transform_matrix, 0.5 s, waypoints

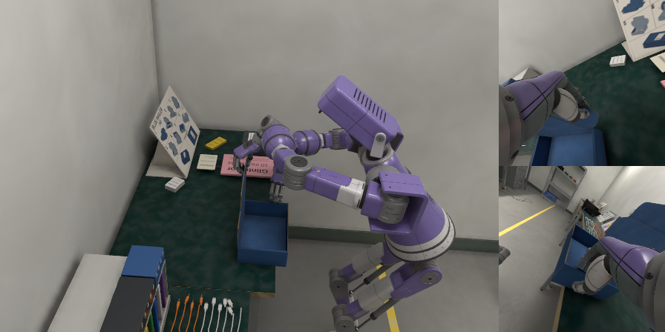R 401 -153 867, 5 24 -97, 15 96 25, 32, tips 15 23 125, 21 70 125, 4 70 126, -13 71 121. L 560 -176 988, 0 1 -100, -95 -30 -1, 0, tips 16 -36 125, 21 -51 126, 4 -52 125, -13 -52 122. Base. Camera 479 1323 2065, 3 -82 -58, -100 -6 4
right matrix: -0.987 0.152 0.052 0.401 0.160 0.957 0.243 -0.153 -0.013 0.248 -0.969 0.867; gripper: 0.032; thumb: 0.015 0.023 0.125; index: 0.021 0.070 0.125; middle: 0.004 0.070 0.126; ring: -0.013 0.071 0.121
left matrix: 0.304 -0.953 0.003 0.560 -0.953 -0.304 0.011 -0.176 -0.010 -0.007 -1.000 0.988; gripper: 0.000; thumb: 0.016 -0.036 0.125; index: 0.021 -0.051 0.126; middle: 0.004 -0.052 0.125; ring: -0.013 -0.052 0.122
base: 0.000 0.000 0.000

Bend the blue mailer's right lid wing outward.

right matrix: -0.988 0.152 0.040 0.402 0.157 0.962 0.225 -0.154 -0.004 0.229 -0.974 0.858; gripper: 0.033; thumb: 0.015 0.024 0.125; index: 0.021 0.071 0.126; middle: 0.004 0.076 0.128
left matrix: 0.303 -0.953 0.003 0.560 -0.953 -0.303 0.008 -0.175 -0.006 -0.005 -1.000 0.989; gripper: 0.022; thumb: 0.015 -0.024 0.124; index: 0.021 -0.066 0.126; middle: 0.004 -0.066 0.125; ring: -0.012 -0.063 0.121
